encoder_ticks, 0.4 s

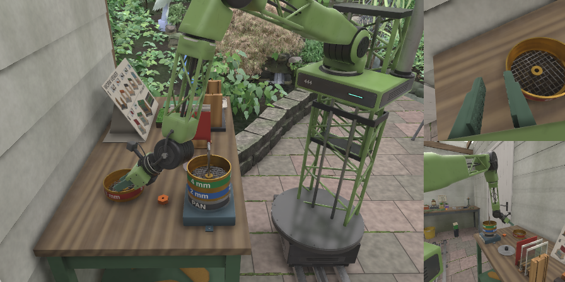R joints 2 65 97 -114 43 -21, 1003 -175 876, 47 -63 -61, -80 -60 0, 29. Torso joints 816. Base. Camera 1316 622 1499, -57 -65 -50, -75 66 0
2066,2784,3157,747,2534,1813,29,816,0,0,2048

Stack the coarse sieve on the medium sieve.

2095,2809,3125,755,2534,1805,29,816,0,0,2048
